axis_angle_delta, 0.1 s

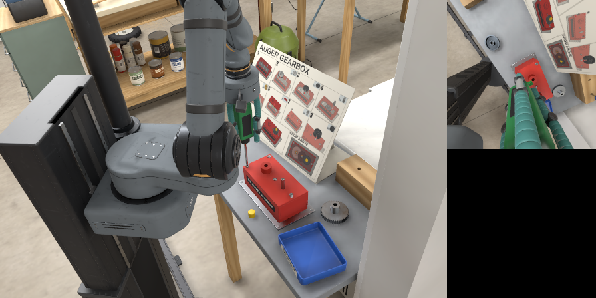R 229 276 1049, 1 0 -100, 60 80 1, 47. Base. Camera 392 -555 1722, -21 74 -64, 98 17 -11

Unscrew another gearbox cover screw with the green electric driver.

position: 0.0 0.0 -0.5; rotation: 0.89 0.05 0.45 0.3; gripper: 3.8
base: 0.0 0.0 0.0
